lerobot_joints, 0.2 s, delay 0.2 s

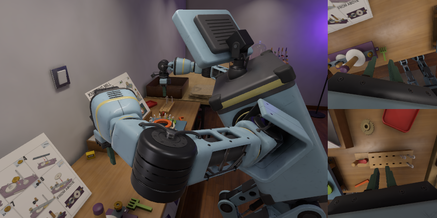R joints 123 58 -89 65 -89 94 -2, 579 -505 138, -1 1 -100, 17 -99 -1, 18. L joints 150 57 -110 107 -73 91 17, 484 309 211, -1 -1 -100, -49 -87 1, 34. Torso joints 363. Base. Camera 168 761 620, 29 -86 -41, -95 -30 -4
{"right_j1.pos": 123.1, "right_j2.pos": 58.0, "right_j3.pos": -88.9, "right_j4.pos": 65.5, "right_j5.pos": -89.3, "right_j6.pos": 94.3, "right_j7.pos": -2.0, "right_grip.pos": 16, "left_j1.pos": 149.6, "left_j2.pos": 57.1, "left_j3.pos": -109.7, "left_j4.pos": 106.7, "left_j5.pos": -73.0, "left_j6.pos": 90.9, "left_j7.pos": 17.5, "left_grip.pos": 31, "t1.pos": 363.2, "forward.pos": 0.0, "left.pos": 0.0, "turn_left.pos": 0.0}

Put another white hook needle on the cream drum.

{"right_j1.pos": 120.2, "right_j2.pos": 53.3, "right_j3.pos": -88.7, "right_j4.pos": 44.3, "right_j5.pos": -90.9, "right_j6.pos": 91.0, "right_j7.pos": -10.3, "right_grip.pos": 16, "left_j1.pos": 149.6, "left_j2.pos": 57.1, "left_j3.pos": -109.7, "left_j4.pos": 106.7, "left_j5.pos": -73.0, "left_j6.pos": 90.9, "left_j7.pos": 17.5, "left_grip.pos": 31, "t1.pos": 363.2, "forward.pos": -0.2, "left.pos": 0.1, "turn_left.pos": 0.0}
